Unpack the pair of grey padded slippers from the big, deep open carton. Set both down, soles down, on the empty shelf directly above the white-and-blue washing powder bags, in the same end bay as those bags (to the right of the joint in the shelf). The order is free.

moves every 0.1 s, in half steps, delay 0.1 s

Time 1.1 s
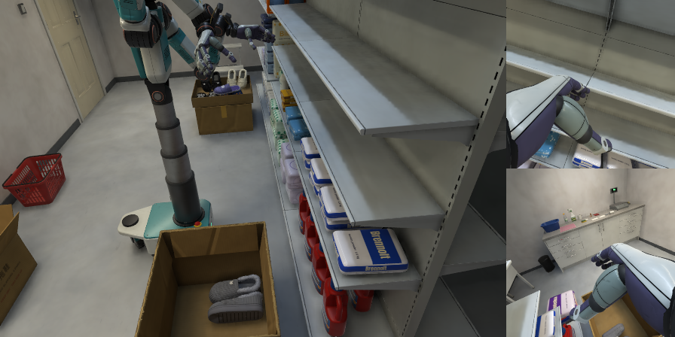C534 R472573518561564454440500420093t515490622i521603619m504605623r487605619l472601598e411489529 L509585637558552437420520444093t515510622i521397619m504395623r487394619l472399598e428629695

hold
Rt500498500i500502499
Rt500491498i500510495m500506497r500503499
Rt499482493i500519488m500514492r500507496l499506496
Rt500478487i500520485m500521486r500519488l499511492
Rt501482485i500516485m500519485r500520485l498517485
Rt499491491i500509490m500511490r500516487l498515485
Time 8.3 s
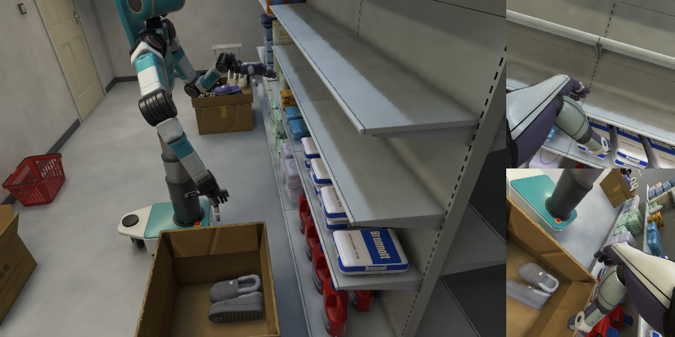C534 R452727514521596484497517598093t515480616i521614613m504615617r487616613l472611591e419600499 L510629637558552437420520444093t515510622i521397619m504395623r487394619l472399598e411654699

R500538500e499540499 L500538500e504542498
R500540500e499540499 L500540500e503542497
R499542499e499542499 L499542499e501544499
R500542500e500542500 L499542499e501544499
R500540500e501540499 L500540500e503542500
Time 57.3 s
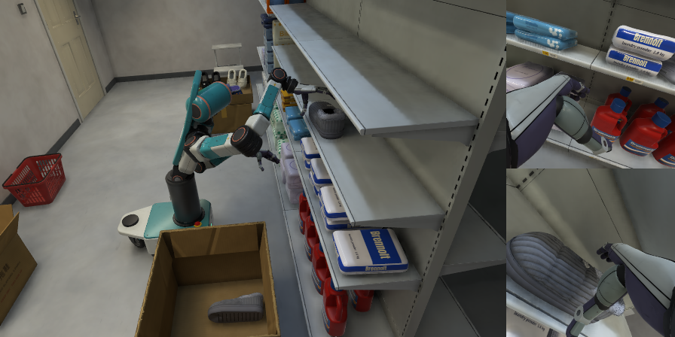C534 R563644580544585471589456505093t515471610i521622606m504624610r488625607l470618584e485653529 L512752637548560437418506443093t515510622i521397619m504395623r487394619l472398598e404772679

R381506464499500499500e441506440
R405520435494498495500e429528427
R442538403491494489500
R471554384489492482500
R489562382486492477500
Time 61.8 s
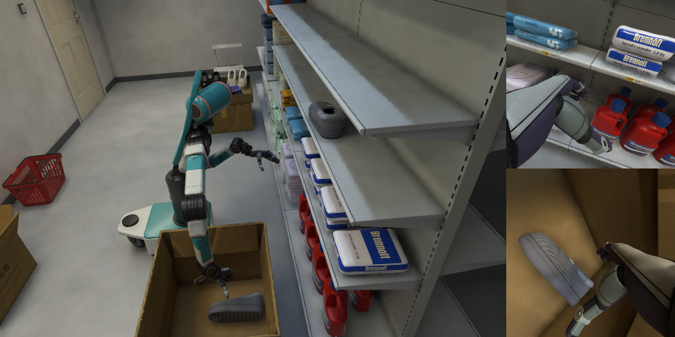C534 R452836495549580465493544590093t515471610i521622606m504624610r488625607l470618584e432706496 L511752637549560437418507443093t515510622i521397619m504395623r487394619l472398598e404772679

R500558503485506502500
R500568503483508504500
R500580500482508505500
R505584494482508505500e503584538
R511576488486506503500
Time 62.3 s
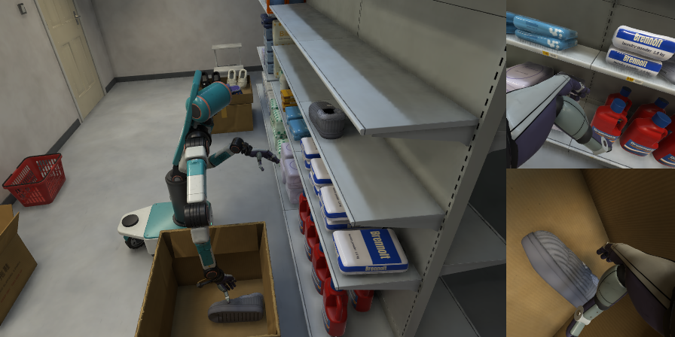C534 R452853495545575452496556583093t515471610i521622606m504624610r488625607l470618584e431721501 L511752637549560437418507443093t515510622i521397619m504395623r487394619l472398598e404772679

R518562481
R515550478497500500500
R518538481
R514526485
R509516490
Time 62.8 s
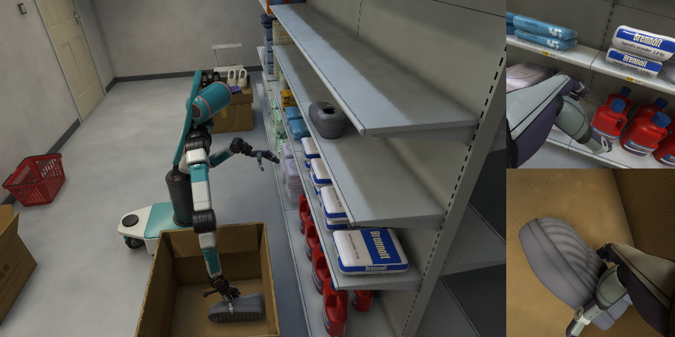C534 R456869490543572446497561579093t515470610i521622606m504624610r488625607l470618584e435739512 L512752637548560437418507443093t515510622i521397619m504395623r487394619l472398598e404772679

R506508497
R504504501
Rt500503501
Rt500504502
hold
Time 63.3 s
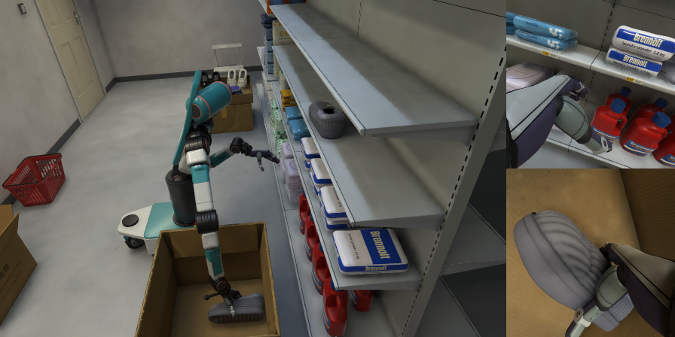C534 R457871489543572445497561579093t515468609i521622606m504624610r488625607l470618584e437742515 L511752637549560437418507443093t515510622i521397619m504395623r487394619l472398598e404772679

Rt500505502
Rt500505502
Rt500505502
hold
Rt501503501
R500502503t502502501
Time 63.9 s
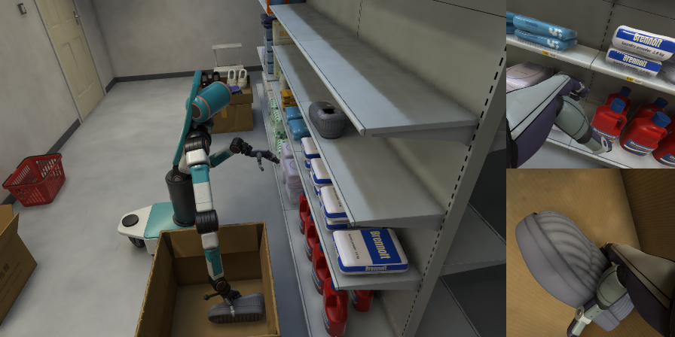C534 R457871488543572445498562579093t514472610i521622606m504624610r488625607l470618584e437742515 L511752636548560436418507444093t515510622i521397619m504395623r487394619l472398598e404772679

R502502504
R503502506t502502501
hold
hold
Rt501502501
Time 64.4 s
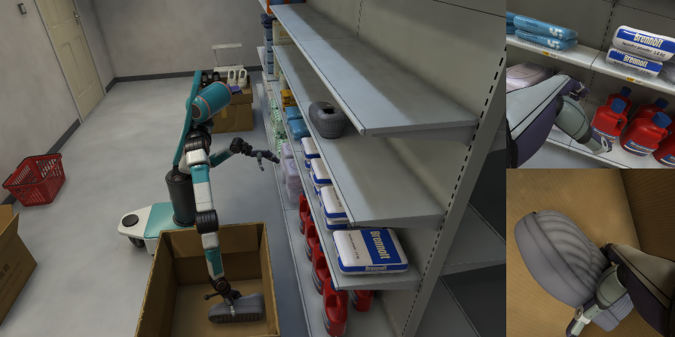C534 R457871489543572445497562579093t515471610i521622606m504624610r488625607l470618584e437742515 L512752637549560437418507443093t515510622i521397619m504395623r487394619l472398598e404772679

R499502501
Rm500500501r500499501l500499502
Rt500501500i500497503m500496503r500496504l501496504
Rt499501500i500493506m500493506r500492506l501493507
Rt499500500i500490507m500490507r500490507l501491508
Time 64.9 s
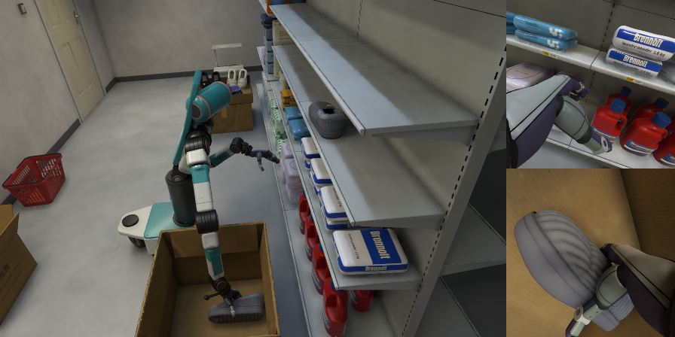C534 R457871488543572445497562579093t516470610i521622607m504623611r488623608l471617586e437742515 L512752637549560437418507443093t515510622i521397619m504395623r487394619l472398598e404772679

Ri500489507m500489507r500489507l501490508
Ri500489507m500489507r500489507l500490507
Rt501500500i500489506m500488505r500488505l500491506
Ri500489505m500488503r500487503l500492505
Rt500501500i500488504m500487501r500486502l500493504
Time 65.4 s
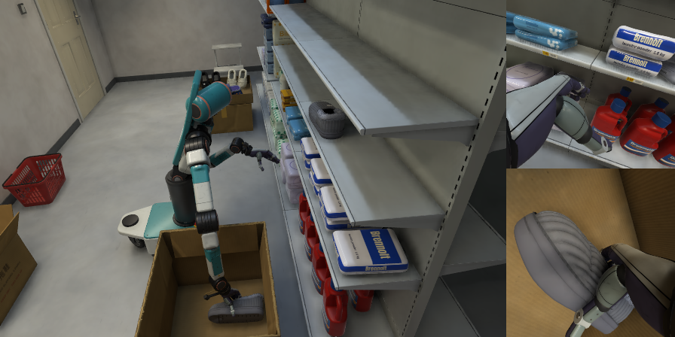C534 R457872489543572446497561579093t515466607i521607617m504607622r488608618l472601599e437743515 L512752637549560437418507443093t515510622i521397619m504395623r487394619l472398598e404772679

Rt499500500i500489504m500490501r500490501l500494503
Ri500502499r500493501l500497501
Rt500501500m500493500r500493501l500497501
Rt500501500m500494500r500493501
R499500499t500502502i501497501m500498501r500497500l500502499
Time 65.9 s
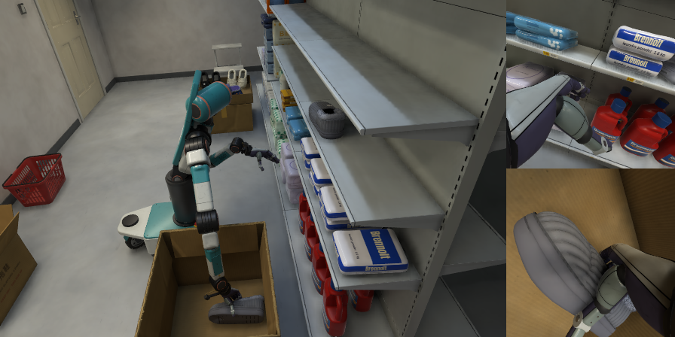C534 R458872489543572446497561579093t515463605i521605618m504599622r488598619l472593602e437743515 L511752637549560437418507443093t515510622i521397619m504395623r487394619l472398598e404772679

Rt500507505i500493502m500497501l500502499
Rt500512508i500490503m500494501
Rt500514510i500490503m500492501r500497501
R499496501503506500500
R500494506507514498500t500511507i500492502m500492500r500496501l500499501
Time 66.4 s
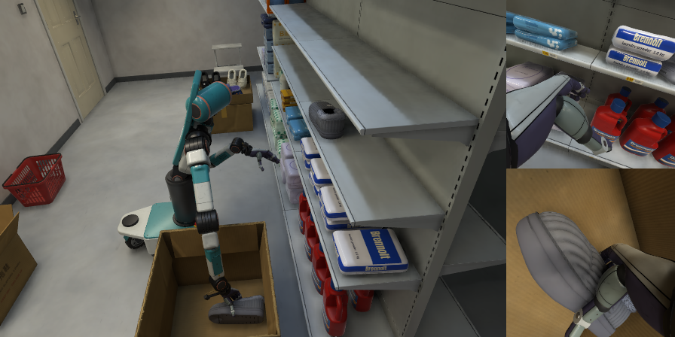C534 R457872489542572446498561579093t515468609i521599620m504598623r488598619l472595602e437743515 L512752637548560437418507443093t515510622i521397619m504395623r487394619l472398598e404772679

R505490507510522495500t500512507i500492502m500491500r500495500l500498501
R509484511513528495500i500492502 L499500501
R510480512515534492500t500516506i500490502m500489499r500494500l500497501
R510478512517538491500t500515505i500489502m500488499r500493500l500495502
R509478511518538489500t499513506i500488502m500487499r500491500l500493503 Le503500508
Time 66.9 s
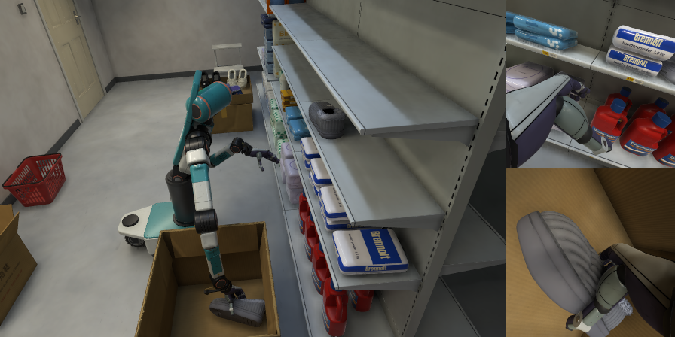C534 R459869492533576445518553583093t517479616i521595622m504594623r488593619l472592603e437739512 L512752637549560437418507443093t515510622i521397619m504395623r487394619l472398598e404772679

R509478511518538489500t499513504i500487501m500487499r500491500l500493502
R509482511517540491500t498513503i500487501m500487499r500492501l500494502e500486489
R509484511517540491500t497516502i500485501m500485499r500491501l500494502 L500498500
R512488511518538489500t496515502i500485501m500485499r500490500l500494501 L500498500
R512492511518538489500t496516502i500483500m500483498r500496500l501495501
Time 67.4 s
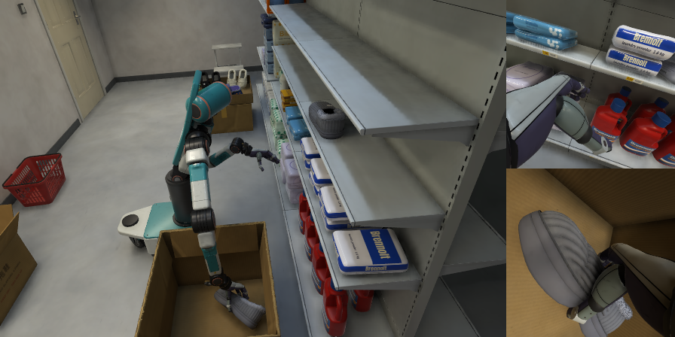C534 R461864495519584449556534576080t520491622i520587623m504586623r488584620l472581607e435735508 L511752636549560437418506443093t515510622i521397619m504395623r487394619l472398598e404772680

R509496511518540492500r500498500l500495501
R507498510518540492500t496514501i501487499
R507502507518538489500t496512501 L500500500
R505504507518538489500t496511501i501490500m500488499l500498500
R506506508517540491500t495508501r500499500
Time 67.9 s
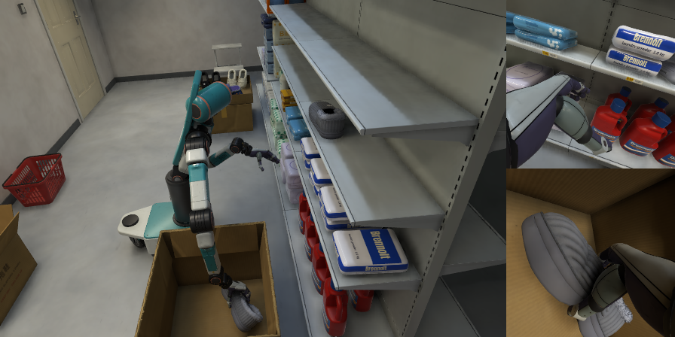C534 R463864498509591459583516554075t520493623i520583623m504583623r488584620l472576608e433736509 L512752637549560437418507443093t515510622i521397619m504395623r487394619l472398598e404772680

R507506507517540491500t496508500i501491500
R507508507517538491500
R506508508517538491500
R505508507515536492500t496508501r500499500e500514511
R505506507514530494500t496506500i500491500
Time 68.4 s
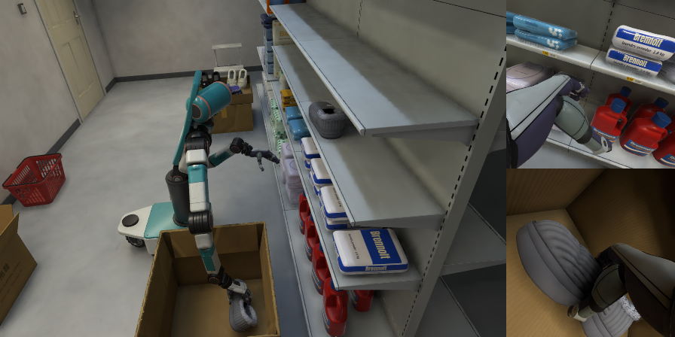C534 R465867500504596472598502520076t519492623i521584623m504583624r488584620l472575607e430740512 L512752636548560437418507443093t515510622i521397619m504395623r487394619l472398598e404772680

R504504504511524494500t497505500i500492500m501488498
R502504504508518497500r500500499l501498500
R500504503506510497500t498505500i501493500m500490498 L500498500
Rt498504500 L500498500
Rt498506501r500499500
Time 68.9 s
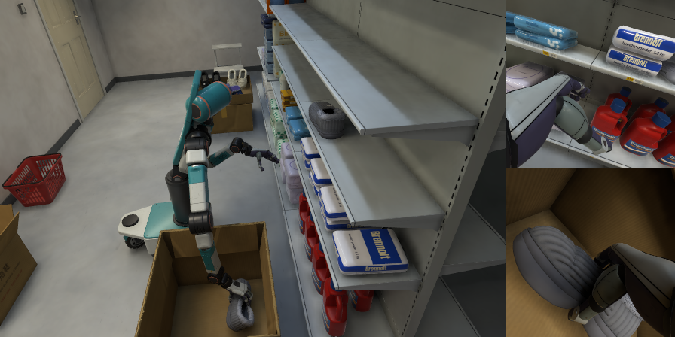C534 R465868501504598479600496504080t517488621i521584623m505582624r488586619l472575607e430742514 L511752637549560437418506443093t515510622i521397619m504395623r487394619l472398598e404772680

Rt499510502i500491500r500498500
Rt499513502i500490500m499488498
Rt499512502
Rt499510501i500491500m500488498r500498500
Rt499508501
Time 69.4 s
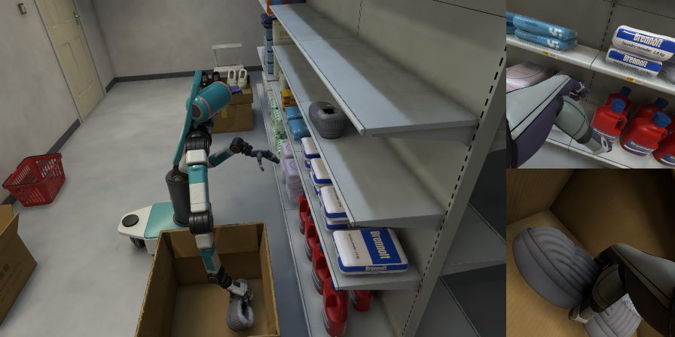C534 R465868501504598479600496503079t516490622i521584623m504583624r488585619l472575607e430742514 L512752637548560436418506443093t515510622i521397619m504395623r487394619l472398598e404772680

R500500503t499507500i500492500 L499498501
Rm500489498
Rt499506500
Rt499507501
Rt499510502i500491500m500488498r500498500
Rt499512502i500490500
Rt499512502 L500500500
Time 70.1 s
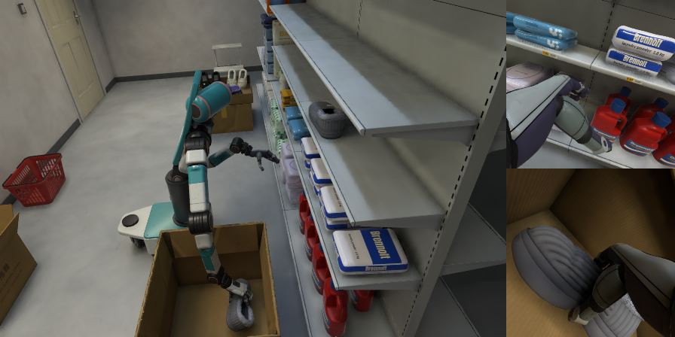C534 R465868501504598479600496504080t516488622i520584623m504583624r488584619l472575607e430742514 L511752637549560437418507443093t515510622i521397619m504395623r487394619l472398598e404772680

Rt499510501i500491500
Rt499508501
Ri501492500m500489498
Rt499507500
Rt499506500i501493500
hold
Rt499507501
Rt499509501i500491500
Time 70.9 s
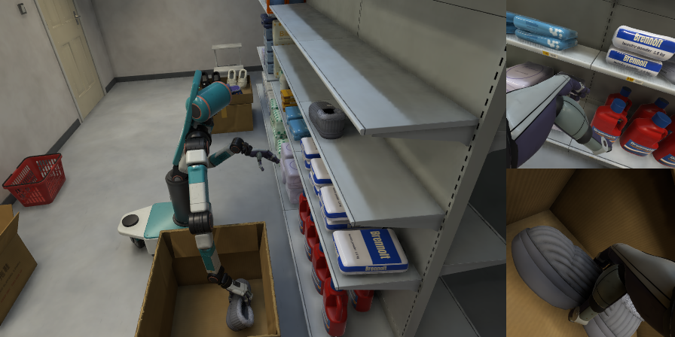C534 R465868501504598479600496504080t516488621i521585622m504581624r488584619l472575607e430742514 L511752637549560437418507443093t515510622i521397619m504395623r487394619l472398598e404772680

R500502503
hold
hold
Rt499508501
Ri500492500
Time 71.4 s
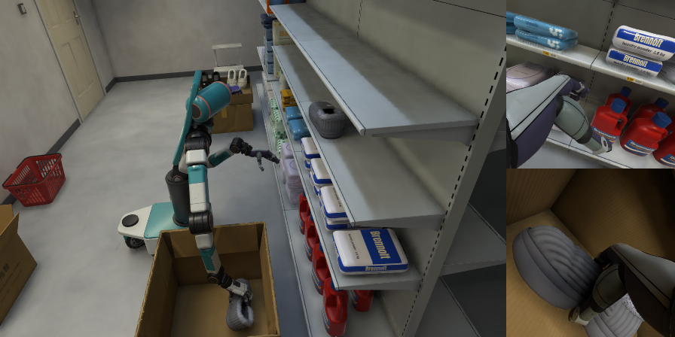C534 R465868502504598479600497504079t516488621i520584622m505581624r488584619l472575607e430742514 L511752637549560437418507443093t515510622i521397619m504395623r487394619l472398598e404772680

Rt499507501
hold
R499500499501502501500t499506501i500490501m500494499r500498501
R496496499t499502500i500499500m499506500r500505500l501507499
R489490500502504504500t498495498i500516495m499521498r500517498l500523493
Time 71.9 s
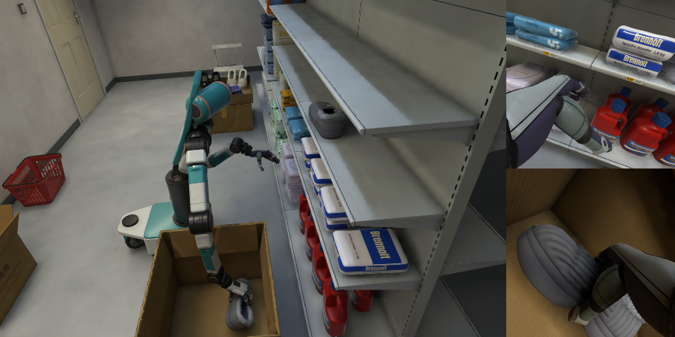C534 R465868502504598479600497504079t516488621i521588622m505577623r488586619l471575607e430742514 L511752637549560437418507443093t515510622i521397619m504395623r487394619l472398598e404772680

R483484504500504506500t500490495i500521492m499533494r500525495l498534484 L499498501
R479478502500504506500t498491495i500521490m500532491r500524493l502527486
R473474503500506508500t498494495i501515490m500526490r500520491 L499500501
R469472504502508510500i500510493m500521490r500513493l502507494
R466476504502508510500t500500499m500515492r500503498
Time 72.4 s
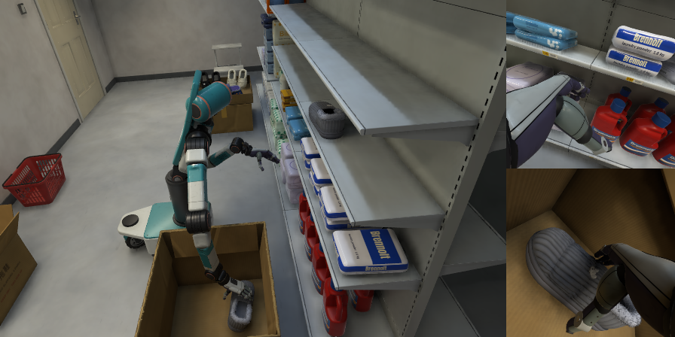C534 R460864502498598480600502499093t514476615i521617610m504613617r487618612l471610592e429736509 L511752637549560437418507443093t515510622i521397619m504395623r487394619l472398598e404772680

R461482504500508511500t502500500i499500500r500497502l500502498
R459484506499508513500i499497502m500505497
R458486505499508513500i499495503m500503498r501495503
R456488506502508513500i499494504m500502499r501494503
R456488506502508513500i499493505m500501500
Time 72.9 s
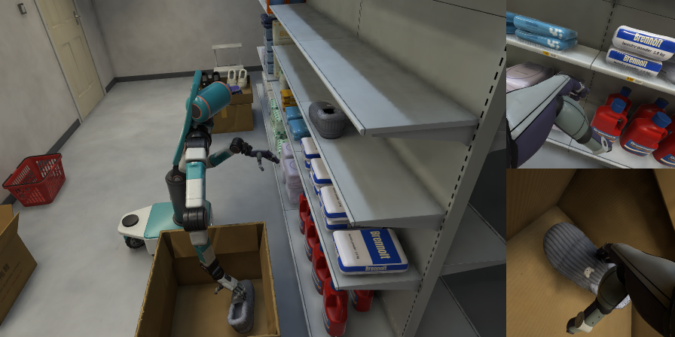C534 R449858504486597481599513492093t515477615i522623606m504624611r487622609l471614589e428728504 L511752637549560437418507443093t515510622i521397619m504395623r487394619l472398598e404772680

R461486504500508511500i499493505m501499502r501495503
R463482504500506508500t500500499i500495503m501496503r500496502
R473480505t500499500i500499501m501494504r500499500
R483480504i500501499m500494503r500502499
R493486502501500501500m500494503
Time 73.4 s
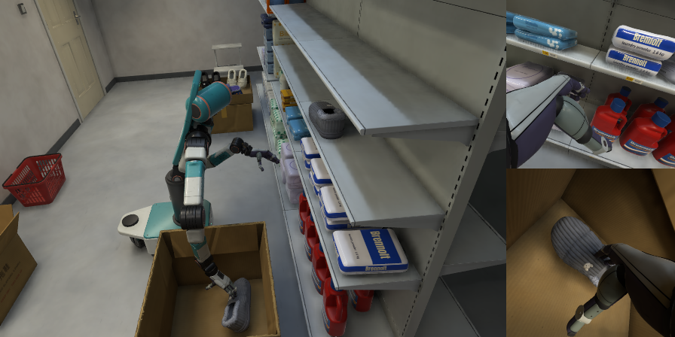C534 R439854505477596482597521486093t515475615i521615612m504625612r488616613l471614589e426723501 L511752636548560436418507443093t515510622i521397619m504395623r487394619l472398598e404772680

Rt500501500m500495502r500502499
Rt500501500m500496501
R501500501
R499500501
hold
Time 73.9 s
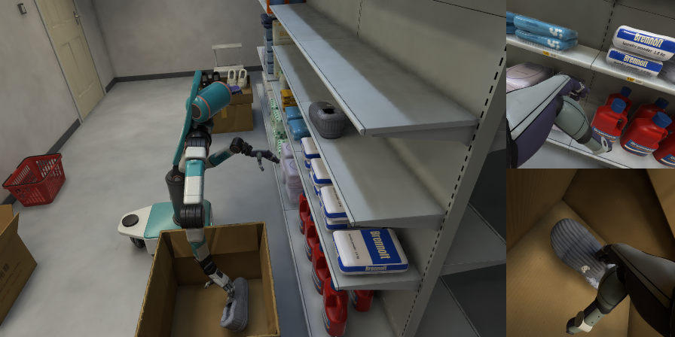C534 R438852505476596483597522486093t515476615i521617610m504617615r488619611l471614589e426721501 L511752637549560437418507443093t515510622i521397619m504395623r487394619l472398598e404772680

hold
Rm500501500
hold
Rm501501500
hold
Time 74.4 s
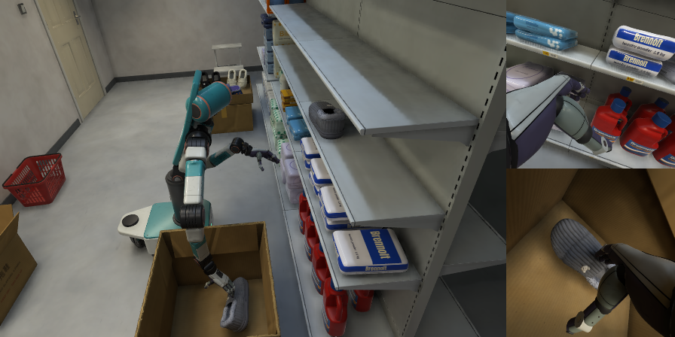C534 R438852506476596483597522486093t515476615i521617610m504618615r488619611l471614589e426721501 L511752637549560437418507443093t515510622i521397619m504395623r487394619l472398598e404772680

hold
Rm501501500
hold
hold
L499498499
Rm500499500
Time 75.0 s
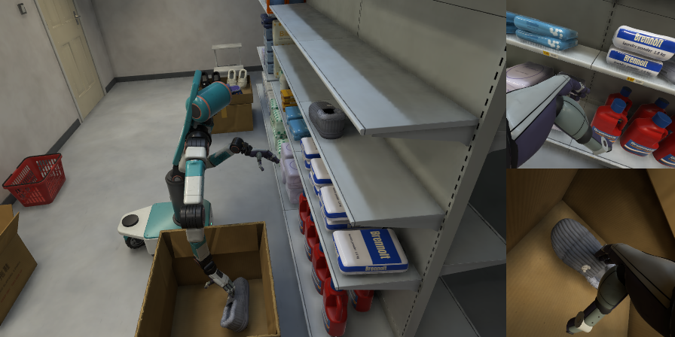C534 R438852506476596483597521486093t515476615i521617610m504619615r488619611l471614589e427721501 L511752637549560437418507443093t515510622i521397619m504395623r487394619l472398598e404772680

hold
hold
hold
hold
hold
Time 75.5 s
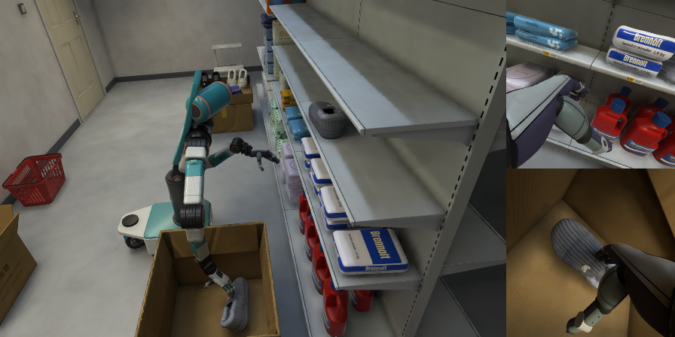C534 R438852506476596483597522486093t515476615i521617610m504619615r488619611l471614589e426721501 L511752637549560437418507443093t515510622i521397619m504395623r487394619l472398598e404772680

hold
Rm500499499
hold
hold
hold
Rm501500501
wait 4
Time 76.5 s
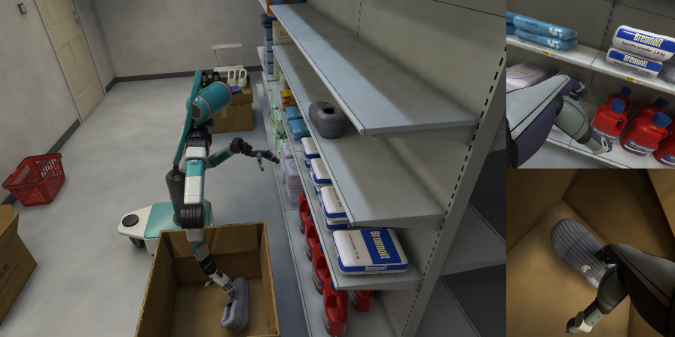C534 R438852505476596483597522486093t515476615i521617610m504619614r488619611l471614589e427721501 L511752637548560437418506443093t515510622i521397619m504395623r487394619l472398598e404772680

R500498500 L500498500
hold
hold
L500500503
R503500500
R501500501m500499500
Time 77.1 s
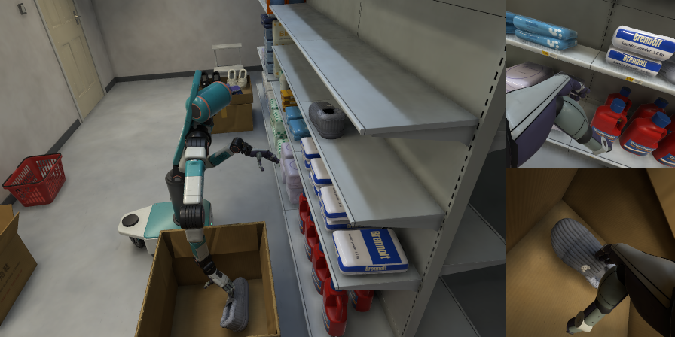C534 R438852505476596483597522486093t515476615i521617610m504619614r488619611l471614589e426721501 L511752637549560437418507443093t515510622i521397619m504395623r487394619l472398598e404772680

hold
hold
hold
Rm500500501
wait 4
Rm501500500
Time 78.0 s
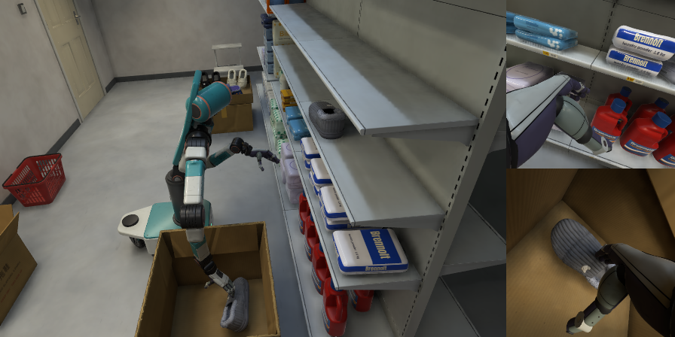C534 R438852506476596483597522486093t515476615i521617610m504619615r488619611l471614589e426721501 L511752637549560437418507443093t515510622i521397619m504395623r487394619l472398598e404772680

hold
L499498499
Rm500500499
hold
hold
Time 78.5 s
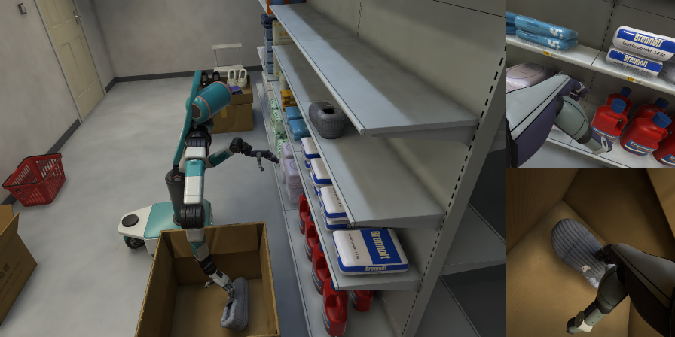C534 R438852506476596483597522486093t515476615i521617610m504619615r488619611l471614589e427721501 L511752637549560437418507443093t515510622i521397619m504395623r487394619l472398598e404772680

Rm501499500
hold
hold
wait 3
Rm500499501
hold
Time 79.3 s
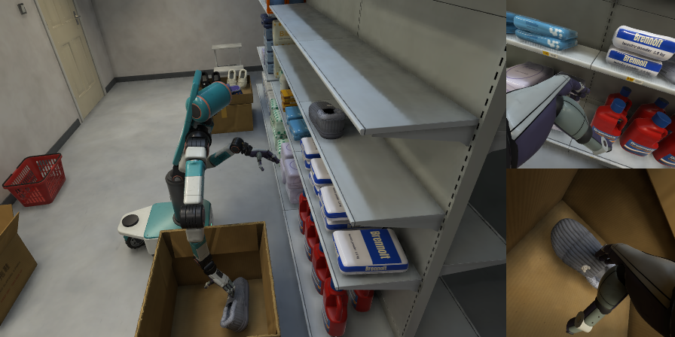C534 R438852506476596483597522486093t515476615i521617610m504619614r488619611l471614589e427721501 L511752637549560437418507443093t515510622i521397619m504395623r487394619l472398598e404772680

hold
hold
Rm501500500
R500498500
hold
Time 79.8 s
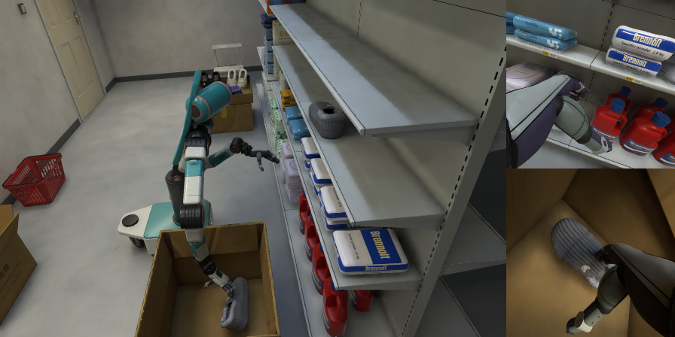C534 R438852505476596483597522486093t515476615i521617610m504618615r488619611l471614589e426721501 L511752636548560436418507443093t515510622i521397619m504395623r487394619l472398598e404772680

hold
hold
R503500500
hold
hold
hold
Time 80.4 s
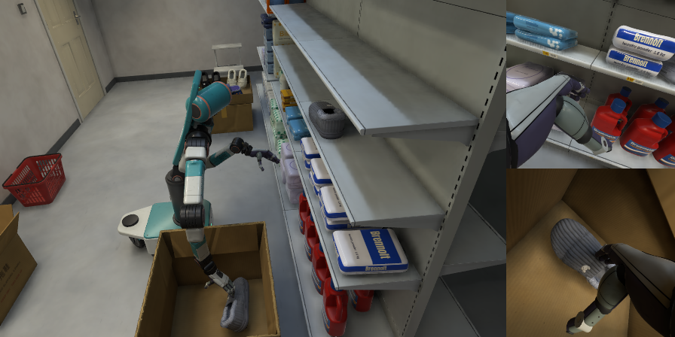C534 R438852505476596483597522486093t515476615i521617610m504619615r488619611l471614589e426721501 L512752637549560437418507443093t515510622i521397619m504395623r487394619l472398598e404772680

hold
hold
hold
hold
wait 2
Rm500501500
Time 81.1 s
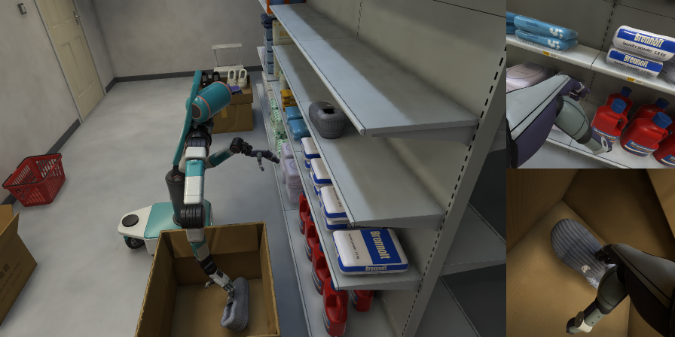C534 R438852506476596483597521486093t515476615i521617610m504619615r488619611l471614589e427721501 L511752637549560437418507443093t515510622i521397619m504395623r487394619l472398598e404772680

R497500500 L499500499
L500498497
Rm500499500 L500498497
R499498499
hold
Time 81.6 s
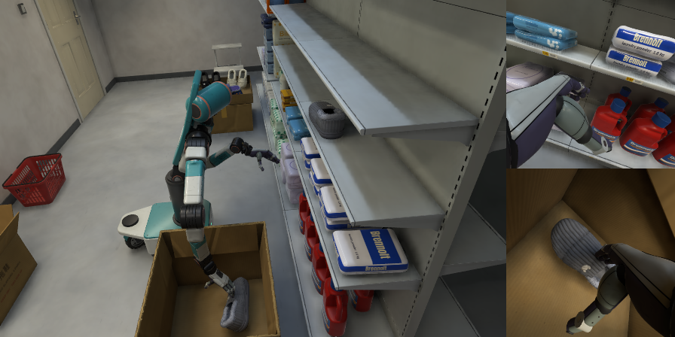C534 R438852506476596483597522486093t515476615i521617610m504619614r488619611l471614589e427721501 L511752637548560437418507443093t515510622i521397619m504395623r487394619l472398598e404772680

Rm500499500
hold
R501500501 L499500501
hold
hold
hold
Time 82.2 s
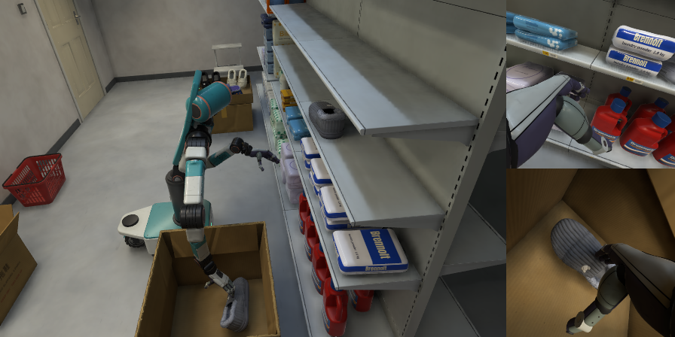C534 R438852506476596483597522486093t515476615i521617610m504619614r488619611l471614589e427721501 L511752637549560437418507443093t515510622i521397619m504395623r487394619l472398598e404772680

Rm501500500
hold
R500498500
R501498501
hold
